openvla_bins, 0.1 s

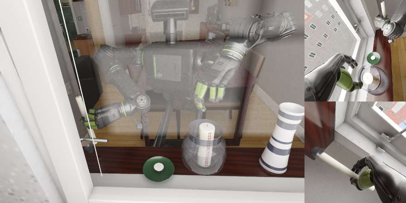R -254 67 702, -92 -3 40, -36 49 -80, 15, tips 15 31 124, 23 61 126, 5 61 125, -10 43 56, -22 42 51. L 175 3 551, 7 87 49, 82 -33 47, 51, tips 15 -14 125, 24 -80 126, 7 -80 126, -10 -40 66, -21 -39 59. Camera 544, -7 -87 -48

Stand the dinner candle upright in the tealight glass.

124 129 128 129 126 134 2 128 128 128 128 128 128 128 128 128 128 128 128 128 128 128 128 128 128 128 128 128 134 128 128 128 128 128 128 128 128 128 128 128 128 128 128 128
